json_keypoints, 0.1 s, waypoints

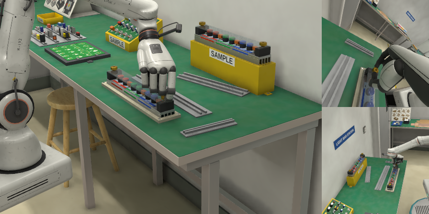R 479 -210 61, -5 -5 -100, -48 -88 7, 8, tips 25 45 155, 25 86 157, 9 64 89, -15 61 80, -31 59 72. Base. Camera -588 -1281 688, 64 66 -39, 71 -71 -3
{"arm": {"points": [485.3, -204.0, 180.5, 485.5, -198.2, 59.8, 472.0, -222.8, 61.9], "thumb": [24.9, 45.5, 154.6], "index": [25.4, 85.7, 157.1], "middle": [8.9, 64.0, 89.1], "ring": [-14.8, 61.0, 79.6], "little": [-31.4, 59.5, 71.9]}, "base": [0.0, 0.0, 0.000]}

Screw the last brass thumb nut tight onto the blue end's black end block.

{"arm": {"points": [489.4, -206.8, 178.8, 486.9, -202.3, 58.5, 471.1, -214.4, 60.0], "thumb": [26.6, 52.0, 152.2], "index": [26.4, 79.8, 153.9], "middle": [9.0, 64.1, 89.1], "ring": [-14.3, 60.7, 79.3], "little": [-30.4, 58.8, 72.7]}, "base": [0.0, -0.1, 0.000]}
